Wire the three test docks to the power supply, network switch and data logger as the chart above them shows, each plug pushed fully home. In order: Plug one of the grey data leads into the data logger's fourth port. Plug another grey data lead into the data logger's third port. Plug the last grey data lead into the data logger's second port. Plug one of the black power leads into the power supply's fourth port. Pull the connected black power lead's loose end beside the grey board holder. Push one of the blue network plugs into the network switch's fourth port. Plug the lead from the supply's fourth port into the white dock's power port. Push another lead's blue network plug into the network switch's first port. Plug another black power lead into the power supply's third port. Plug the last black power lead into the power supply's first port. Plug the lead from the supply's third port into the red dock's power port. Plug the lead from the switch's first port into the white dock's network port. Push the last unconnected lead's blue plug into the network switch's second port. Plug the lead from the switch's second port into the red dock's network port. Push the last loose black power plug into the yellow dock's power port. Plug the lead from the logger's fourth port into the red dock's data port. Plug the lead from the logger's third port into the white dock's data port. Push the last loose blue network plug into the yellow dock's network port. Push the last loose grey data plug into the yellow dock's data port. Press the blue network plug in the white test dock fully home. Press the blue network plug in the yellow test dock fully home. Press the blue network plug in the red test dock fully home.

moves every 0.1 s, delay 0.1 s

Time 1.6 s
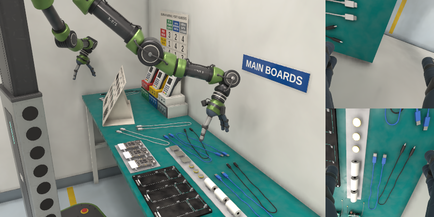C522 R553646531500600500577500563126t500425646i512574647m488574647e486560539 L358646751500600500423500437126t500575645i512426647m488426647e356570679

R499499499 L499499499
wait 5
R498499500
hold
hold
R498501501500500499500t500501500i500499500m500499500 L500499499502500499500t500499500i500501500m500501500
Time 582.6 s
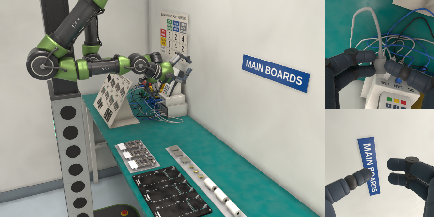C522 R528577552592481535482402493021t500480629i512518631m488519631e394563499 L481651666504600499444503583010t500515628i512487630m488488631e407590624

L477501572501515503500
L479505572501512501500
L482510572501509500500
L486516571501507500500
L493527564
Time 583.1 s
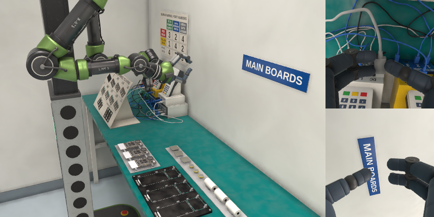C522 R528577552592481535482402493021t500480629i512518631m488519631e394563499 L472652693500600499460501592010t500515628i512487630m488488631e412591625

L502536553501503499500
L510540537501502499500
L514538523501502499500
L512526511
hold
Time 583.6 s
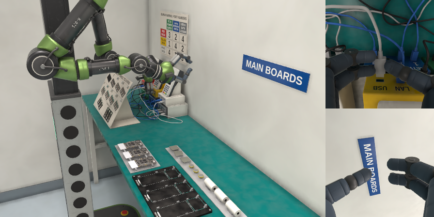C522 R528577552592481535482402493021t500480629i512518631m488519631e394563499 L473667714499600499465501594010t500515628i512487630m488488631e422590636

hold
L500500499501500500500
hold
hold
hold
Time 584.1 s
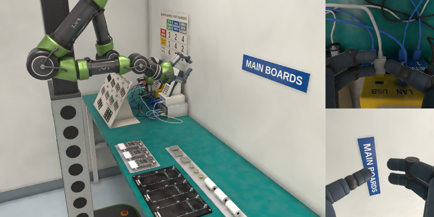C522 R528577552592481535482402493021t500480629i512518631m488519631e394563499 L474669715500600500465500594010t500515628i512487630m488488631e424589638

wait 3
L500499498
hold
L500500499
hold
hold
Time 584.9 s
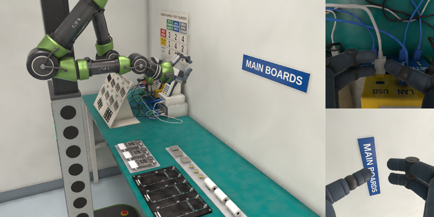C522 R528577552592481535482402493021t500480629i512518631m488519631e394563499 L474669715500600500465500594010t500515628i512487630m488488631e424589637

hold
L502498501499501497500
L505498503497502495500
L505498503i500507496m500507496
hold
hold
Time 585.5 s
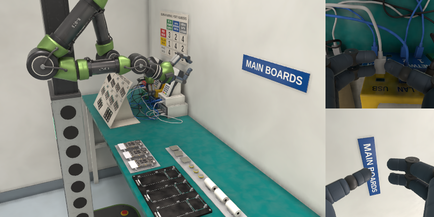C522 R528577552592481535482402493021t500480629i512518631m488519631e394563499 L476669715503600498467503594010t500515628i512487630m488488631e424589638

hold
hold
Lt500495498m500506497
L500499500500500501500
L502499501t500496498i500506497
L504499501m500505497
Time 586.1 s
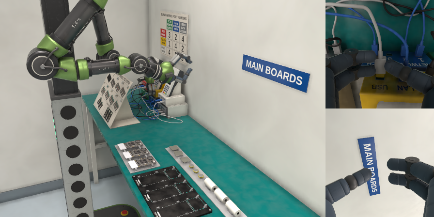C522 R528577552592481535482402493021t500480629i512518631m488519631e394563499 L476669716504600497467504594010t500515629i512487630m488488630e425589638

L506499502
L505499501t500495498i500505497
L504499501
hold
hold
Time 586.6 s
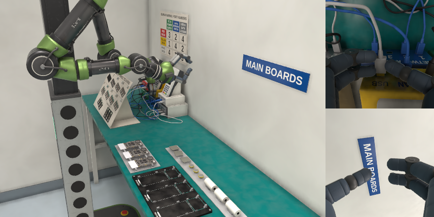C522 R528577552592481535482402493021t500480629i512518631m488519631e394563499 L478668716503600497467504594010t500515629i512487630m488488630e426589640

Lm500504498
hold
hold
L503499502500501500500
L505498502500502500500
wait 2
